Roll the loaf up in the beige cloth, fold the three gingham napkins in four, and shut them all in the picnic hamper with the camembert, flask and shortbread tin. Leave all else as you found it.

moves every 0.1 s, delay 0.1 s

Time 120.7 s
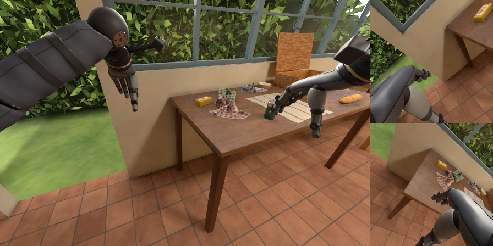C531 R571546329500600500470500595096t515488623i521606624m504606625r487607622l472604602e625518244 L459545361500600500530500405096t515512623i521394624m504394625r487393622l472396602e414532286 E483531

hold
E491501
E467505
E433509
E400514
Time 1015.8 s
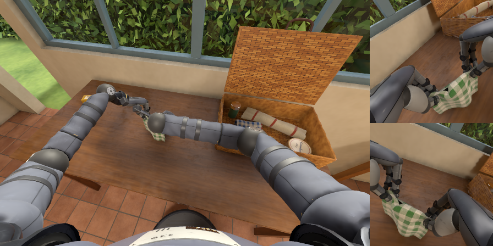C552 R474640356474596513544500590001t517534625i522549625m504551626r487547621l473586609e554596306 L451640371521596481433500425000t516465625i523450625m503450625r488455620l473412610e402600288 E500552

R505484499500497500500 L503484496500497500500
R507484498500496500500 L505485494500496500500
R509485498500495500500 L506485493500495500500
R509486499500495500500 L506485494500495500500
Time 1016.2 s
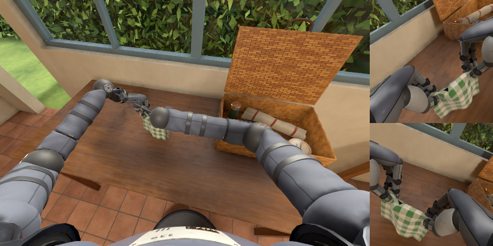C552 R476633355474596512539500592001t517534625i522549625m504551626r487547621l473586609e558593308 L453633369522596481437499422000t516465625i523450625m503450625r488455620l473412610e400598287 E500552

R508486499499495500500 L506486494500495500500e492496496
R508486498499495500500 L506486494500495500500
R509485498500495500500 L506486494500495500500
R509485498500495500500 L507485493500495499500
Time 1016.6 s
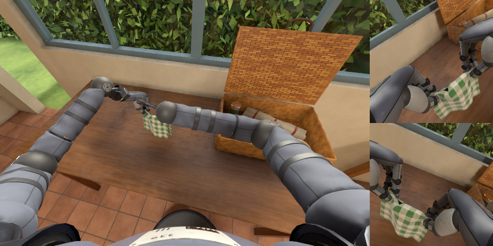C552 R480627354473596509532500595001t517534625i522549625m504551626r487547621l473586609e563591309 L455627366523596483443500418000t516465625i523450625m503450625r488455620l473412610e397597285 E500552

R509485498500495500500 L506485493500495499500
R508486498500495500500 L506486494500495500500
R508486499500495500500 L506486494499496500500
R508485499500495500500 L506485494499496500500
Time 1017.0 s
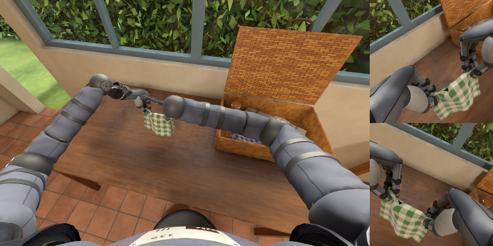C552 R483621354472596507525500597001t517534625i522549625m504551626r487547621l473586609e569588309 L458621364525596485450500414000t516465625i523450625m503450625r488455620l473412610e395596284 E500552

R509485498500495500500 L506485494500495500500
R508486497500495500500 L507486493500495500500
R509486498500495500500 L506486493500495500500
R509485499500495500500 L506485494500495500500
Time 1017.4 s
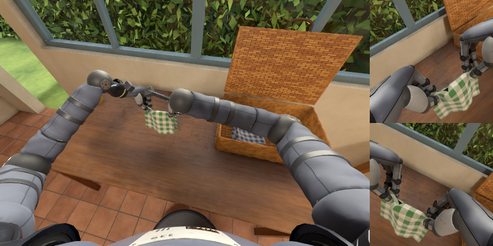C552 R486615353472596506519500598001t517534625i522549625m504551626r487547621l473586609e574586310 L461615361526596486455500411000t516465625i523450625m503450625r488455620l473412610e394595284 E500552

R510487499500495500500 L508486493500495500500
R511488498499494500500 L510488492500494500500
R513488498499494500500 L512488492500494500500
R513488497500494500500 L512488492500494501500
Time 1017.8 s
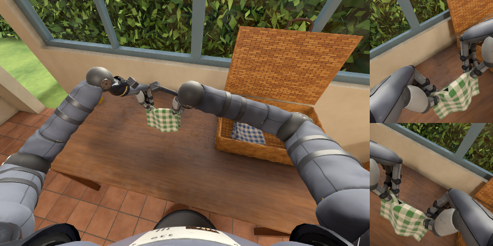C552 R491609352471596503509500600001t517534625i522549625m504551626r487547621l473586609e580583309 L465609358527596489464500407000t516465625i523450625m503450625r488455620l473412610e394595284 E500552

R513488497500494500500 L512488492500494501500
R513488498500494500500 L511489491500494500500
R512489498500494500500 L511489491500495500500
R512489498500494500500 L511488492500495500500
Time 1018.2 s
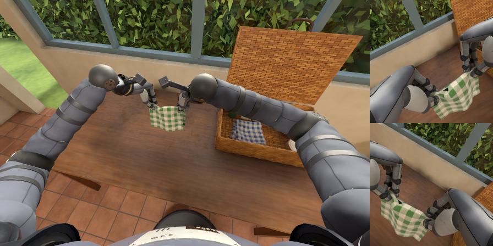C552 R497604351471596500500500600001t517534625i522549625m504551626r487547621l473586609e586580308 L470604355528596492472500404000t516465625i523450625m503450625r488455620l473412610e396594286 E500552

R513488498500494500500 L511488492500494500500
R512488498500494500500 L511489492499494500500
R508493499 L507493495
L502498498500499500500
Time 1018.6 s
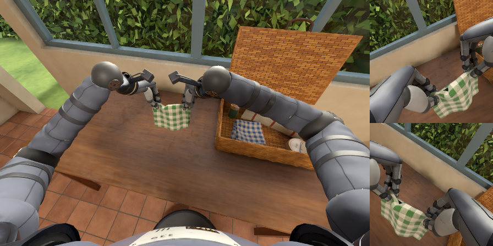C552 R502599350471596498492500600001t517534625i522549625m504551626r487547621l473586609e592578306 L474599351529596494480499402000t516465625i523450625m503450625r488455620l473412610e398594289 E500552

hold
hold
hold
hold
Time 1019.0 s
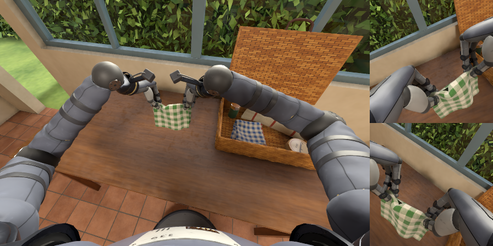C552 R502599350471596498492500600001t517534625i522549625m504551626r487547621l473586609e593578306 L474599351529596494481500402000t516465625i523450625m503450625r488455620l473412610e399594289 E500552

hold
R501500499
hold
hold
L500499500
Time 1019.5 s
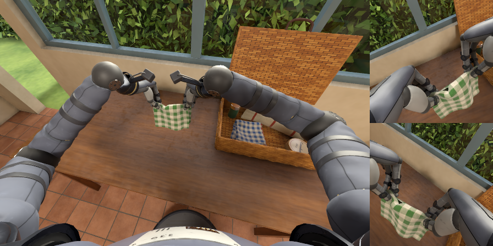C552 R502599350471596498492500600001t517534625i522549625m504551626r487547621l473586609e594578306 L474599351529596494481500402000t516465625i523450625m503450625r488455620l473412610e399594289 E500552

hold
hold
hold
hold
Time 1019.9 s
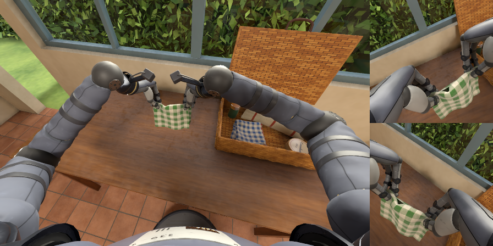C552 R502599350471596498492500600001t517534625i522549625m504551626r487547621l473586609e593578306 L474599351529596494481500402000t516465625i523450625m503450625r488455620l473412610e399594290 E500552

hold
hold
hold
hold
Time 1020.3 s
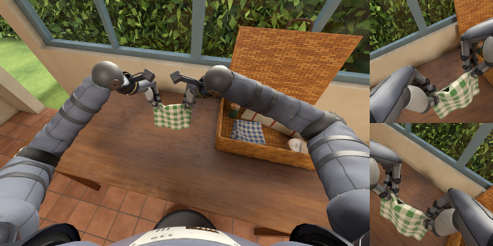C552 R502599350471596498492500600001t517534625i522549625m504551626r487547621l473586609e593578306 L474599351529596494481500402000t516465625i523450625m503450625r488455620l473412610e399594290 E500552

hold
B500500499
B500500491
B500500475
L501500500 B500500457
R503500500 L503500500 B500500444
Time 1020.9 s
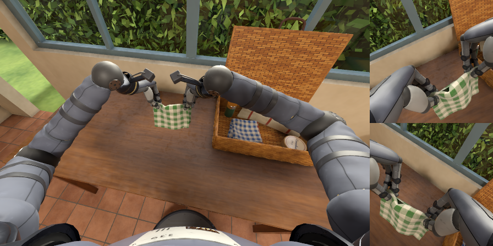C552 R502599350471596498492500600001t517534625i522549625m504551626r487547621l473586609e593578308 L475599351529596494481500402000t516465625i523450625m503450625r488455620l473412610e398594288 E500552

R504500500 B500500436
L502499500 B500500434
B500500437
B500500445
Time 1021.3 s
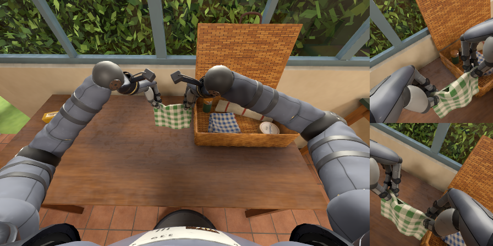C552 R502599350471596498492500600001t517534625i522549625m504551626r487547621l473586609e591578308 L475599351528596494481499402000t516465625i523450625m503450625r488455620l473412610e397594287 E500552

B500500458
B500500475
R498500500 L498500500
L496500499
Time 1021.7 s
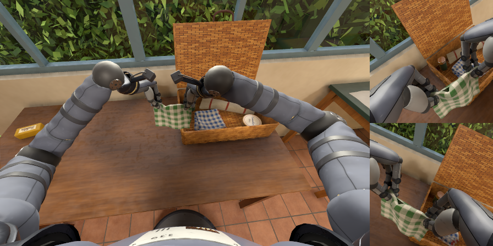C552 R502599350471596498492500600001t517534625i522549625m504551626r487547621l473586609e593578306 L475599351528596494481499402000t516465625i523450625m503450625r488455620l473412610e398594290 E500552

hold
Lr500499500
L501500500
hold
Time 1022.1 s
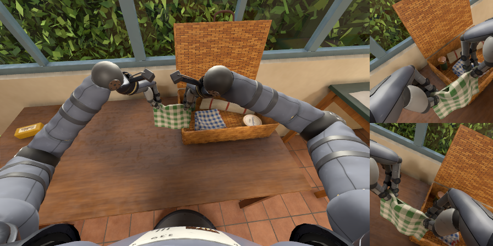C552 R502599350471596498492500600001t517534625i522549625m504551626r487547621l473586609e594578306 L474599351529596494481500402000t516465625i523450625m503450625r488455620l473412610e399594290 E500552

hold
hold
hold
hold
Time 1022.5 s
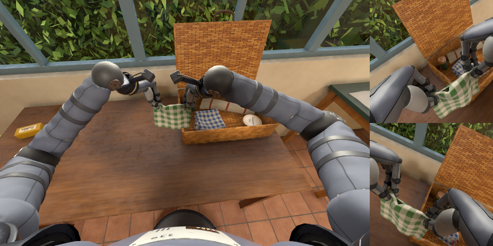C552 R502599350471596498492500600001t517534625i522549625m504551626r487547621l473586609e594578306 L474599351529596494481500402000t516465625i523450625m503450626r488454620l473412610e399594290 E500552

hold
R509500502500499500500 L509500502500499500500
R517500505 L517500504
R522499507500498500500 L521499504500498500500
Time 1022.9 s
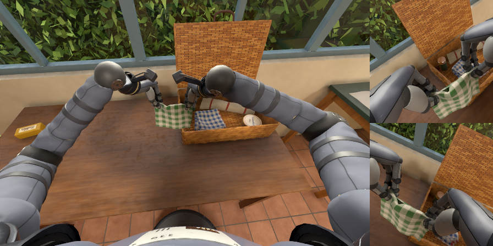C552 R505599351471596498491500600001t517534625i522549625m504551626r487547621l473586609e595578305 L477599352529596494481499402000t516465625i523450625m503450625r488454620l473412610e400594290 E500552

R522499507 L522499504
R521500506500498500500 L521499504500498500500
R520500506500498500500 L519500504500498500500
R520500506500498500500 L519500505500498500500
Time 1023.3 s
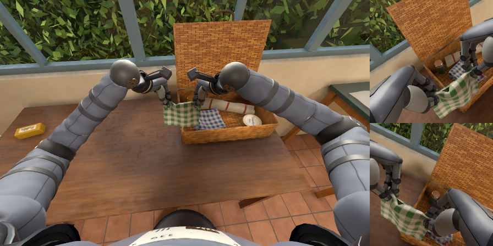C552 R513599353471596497488500599001t517534625i522549625m504551626r487547621l473586609e601577301 L486599354529596495484499401000t516465625i523450625m503450625r488454620l473412610e407595295 E500552

R521500506500498500500 L520499505501498500500
R521499507 L521499504501498500500
R521499506500498500500 L521500504500498500500
R521500506 L520500504500498500500
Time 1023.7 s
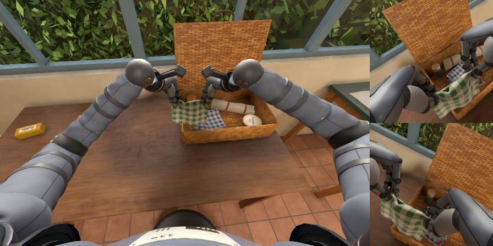C552 R522599356471596496486500599001t517534625i522549625m504551626r487547621l473586609e608576297 L494599356529596496487500401000t516465625i523450625m503450625r488454620l473412610e415595300 E500552

R520499506500498500500 L520499504500498500500
R520499506500498500500 L520499504500498500500
R521500506500498500500 L520500504
R521500506e511494491 L520500505501498500500
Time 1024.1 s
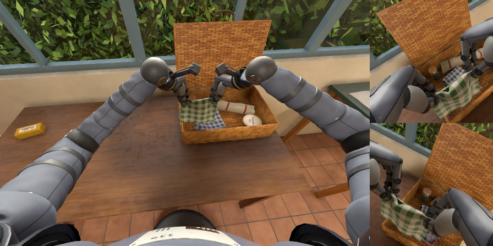C552 R531599359471596495483500598001t517534625i522549625m504551626r487547621l473586609e613575293 L503599358529596496490499401000t516465625i523450625m503450626r488454620l473412610e423594303 E500552

R520499507500498500500 L520500505
R520499507 L520499504500498500500
R520500506500498500500 L520499504500498500500
R521500506500498500500 L520499504500498500500
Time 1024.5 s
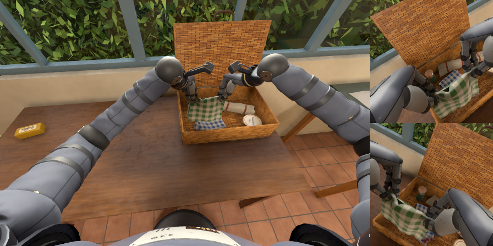C552 R540599362472596494480500598001t517534625i522549625m504551626r487547621l473586609e617573289 L512599360529596497492500400000t516465625i523450625m503450626r488454620l473412610e431593306 E500552

R521499506500498500500 L520500504500498500500
R521499506 L520500504500498500500
R520500506500498500500 L520500504501498500500
R520500506500498500500 L520499504501498500500
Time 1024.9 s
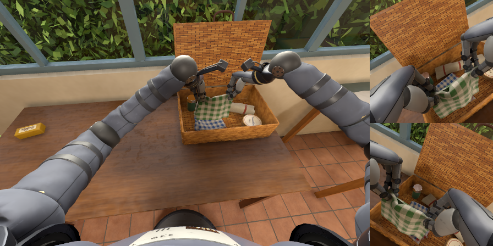C552 R549599364472596494477500597001t517534625i522549625m504551626r487547621l473586609e620572286 L521599362529596498495499400000t516465625i523450625m503449626r488454620l473412610e439592308 E500552

R519499506500498500500 L518499504
R512499504 L511499503500499500500
R504500501 L503500501
hold
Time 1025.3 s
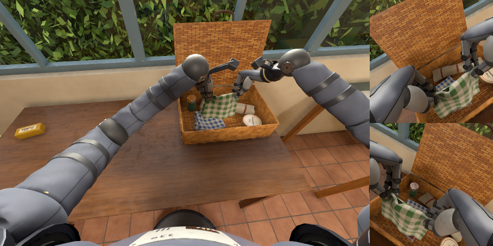C552 R555599366471596493475500597001t517534625i522549625m504551626r487547621l473586609e622572284 L527599363529596499497500400000t516465625i523450625m503449626r488454620l473412610e446590309 E500552

Lm502508497
hold
hold
hold
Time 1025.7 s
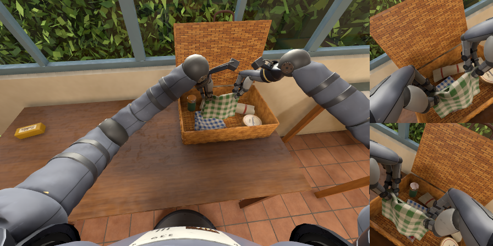C552 R555599366472596493475500597001t517534625i522549625m504551626r487547621l473586609e622572284 L527599363529596499497500400000t516465625i523451625m504449626r488454620l473412610e446590309 E500552

hold
hold
hold
hold
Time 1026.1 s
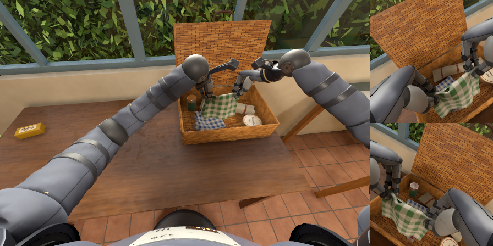C552 R555599366472596493475500597001t517534625i522549625m504551626r487547621l473586609e622572284 L527599363529596499497500400000t516465625i523451625m504450626r488454620l473412610e446590309 E500552

hold
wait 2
R500504500e501502500 L500504500e498502502
R500511500e501510500 L500512500e498509502
R500519500e500519500 L500519500e499518500
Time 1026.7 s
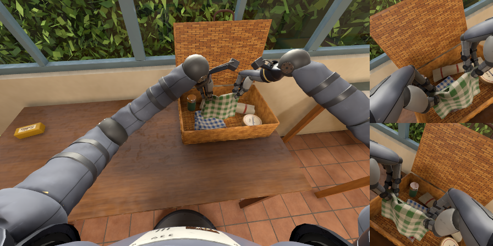C552 R555599366472596493475500597001t517534625i522549625m504551626r487547621l473586609e622570284 L527599363529596499497500400000t516465625i523451625m504450626r488454620l473412610e446589310 E500552

R500525500e500522499 L500525500e499523498
R500525500e500521499 L500525500e499523498
R500521500e500520500 L499520500e499520500
R500520500e500521500 L499520500e499521500
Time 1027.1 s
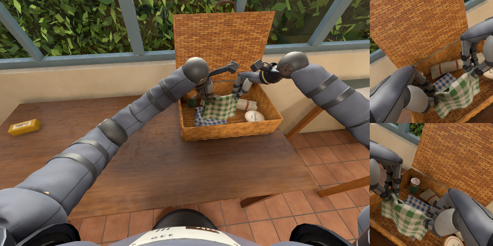C552 R555601366472596493475500597001t517534625i522549625m504551626r487547621l473586609e622571283 L527601363529596499497500400000t516465625i523451625m504450626r488454620l473412610e446589309 E500552

R500520500e500521500 L499520499e500521500
R500520500e500520500 L500520500e500521500
R500517500e500519500 L500517500e500519501
R500512499e500516501 L500512500e501515502
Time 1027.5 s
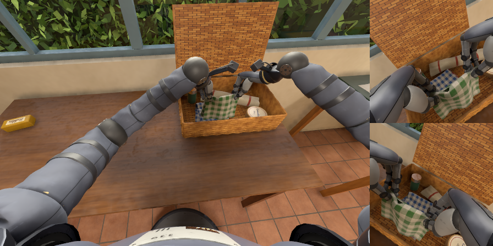C552 R555600366472596493475500597001t517534625i522549625m504551626r487547621l473586609e622571283 L527600363529596499497500400000t516465625i523451625m504450626r488454620l473412610e446589309 E500552

hold
hold
hold
hold
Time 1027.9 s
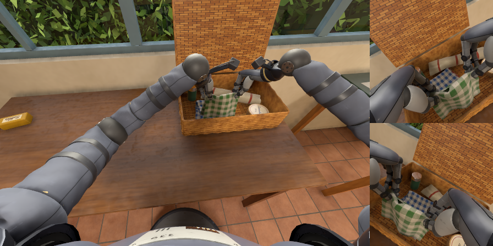C552 R555598366472596493475500597001t517534625i522549625m504551626r487547621l473586609e622571284 L527598363529596499497500400000t516465625i523451625m504450626r488454620l473412610e446589310 E500552

hold
hold
hold
R500503499498500499500 L499503499498500500500
R501506499496500499500 L500507498496500500500
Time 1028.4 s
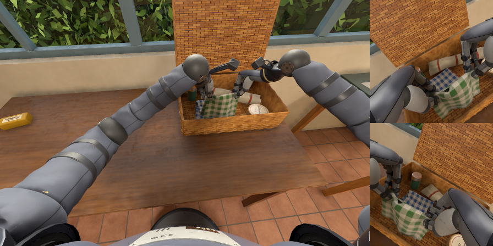C552 R555599366472596493475500597001t517534625i522549625m504551626r487547621l473586609e622571284 L527599363529596499497500400000t516465625i523451625m504450626r488454620l473412610e446589310 E500552

R501508499495500499500 L500509498495500500500
R501509499496500499500 L500508498495500500500
R500508499496500499500 L500508498496500500500i497513494
R500508498495500499500 L500508498496500500500
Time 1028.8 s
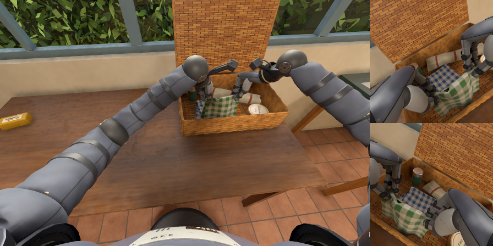C552 R555602366473595487475506597001t517534625i522549625m504551626r487547621l473586609e621571285 L527602362529595493497493400000t516465625i523451625m504449627r488454620l473412610e447590309 E500552

R501509497495500498500 L500509497495500500500
R501510497495500498500 L500510497494500500500i498515494
R500510497494500498500 L500510497494500500500
R500510497494500499500 L499510497494500501500
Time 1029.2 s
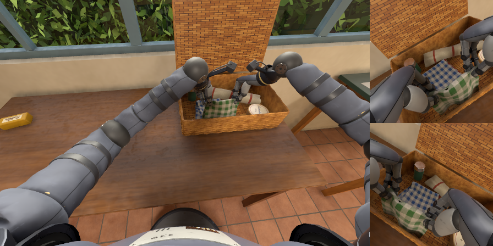C552 R555606364475595480475514596001t517534625i522549625m504551626r487547621l473586609e620572286 L528606361529595486497486401000t515464624i519448626m504450626r488454620l473412610e448591309 E500552

R500509498496500499500 L499509498496500501500
R500508500497500499500 L500508500497500500500
R501507501498500499500t500514495i499490496m500495497 L500507501497500500500
R500507502498500499500t499512497i499492497m500495498 L499506502
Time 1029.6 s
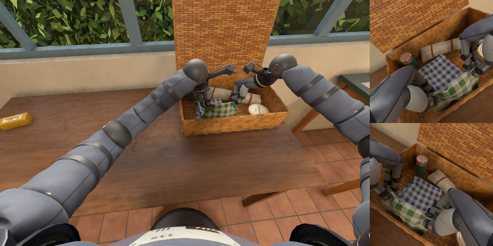C552 R555610363476594474476521595001t517534625i522549625m504551626r487547621l473586609e618573288 L528610360529594480497480402000t515464625i517449625m504450626r488454620l473412610e449592308 E500552

R500507504t499511497 L499506505499500500500
R499506508499500500500 L498507508499500500500
R499507509499500500500 L499507509499500500500
R499507509499500499500 L499507509499500500500
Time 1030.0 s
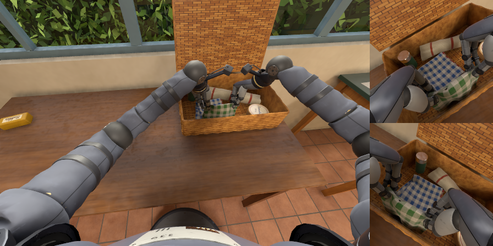C552 R555613365477593471476523594001t517534625i522549625m503551626r487547621l473586609e617574290 L527613362529593477497477403000t515464625i517449625m504450626r488454620l473412610e449592308 E500552

R499507509499500499500 L498507509499500500500
R499507509 L498507509499500500500
R499507509 L498507508
R500507508499500500500 L499507508
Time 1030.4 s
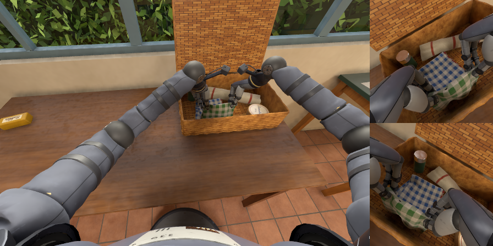C552 R555616369478593470476525594001t517534625i522549625m503551626r487547621l473586609e613575293 L527616366529593475497475403000t515464625i517449625m504450626r488454620l473412610e450592308 E500552

R499508508 L499508508499500500500
R499508508 L499508508
R499507508 L499507508e500495503
R500506507 L499506507e498494504
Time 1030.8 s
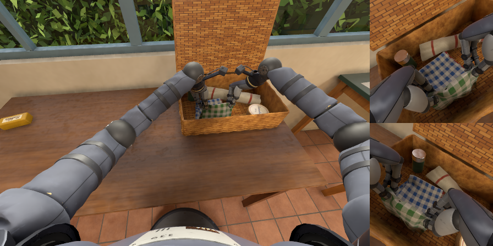C552 R554619373478592469476526594001t517534625i522549625m503551626r487547621l473586609e610576295 L527619369529592474497474404000t515464625i517449625m504450626r488454620l473412610e452591308 E500552

R500506507 L498506507e498494504
R499506507 L498506507e499495503
R499506507 L498506508e500496502
R500507507 L499507507
